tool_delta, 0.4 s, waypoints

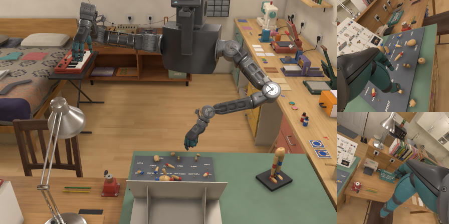R -416 576 1493, 0 100 0, -28 0 -96, 96, tips 15 -12 123, 21 106 124, 4 106 125, -13 107 122. L 126 1084 1403, -1 100 1, 75 0 66, 26, tips 15 -18 124, 15 -75 125, 6 -44 74, -10 -40 66. Base. Camera 1186, 0 52 85, 100 0 0

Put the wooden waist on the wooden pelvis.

R500500500500500500500t500500500 L591449560500498557501t500500500i500500500m500500499r500500499 B500500500
